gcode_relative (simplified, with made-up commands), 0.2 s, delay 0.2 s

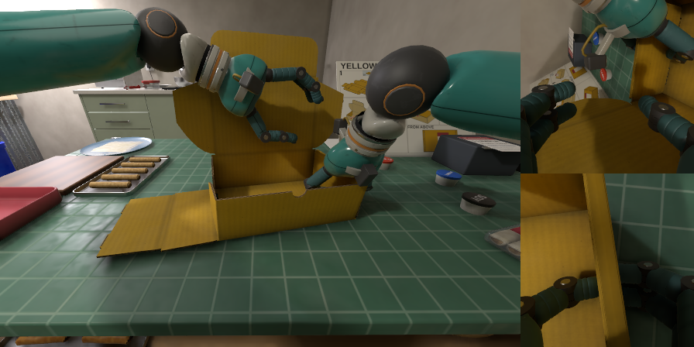R 540 -141 6, 48 6 -88, 15 -99 2, 5, tips 0 -12 128, 12 10 129, -12 11 129. L 558 -72 155, 20 -87 -46, -11 44 -89, 60, tips 0 39 146, 12 -38 147, -12 -38 147. Base. Head 0 26. Camera 195 0 218, 90 0 -43, 0 -100 0

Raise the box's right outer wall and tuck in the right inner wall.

T1 G91 G1 X0.0 Y0.0 Z0.0 A0.0 B0.0 C0.0 S0.0
T2 G91 G1 X5.6 Y-14.2 Z-2.3 A-1.8 B-0.6 C-0.3 S60.3
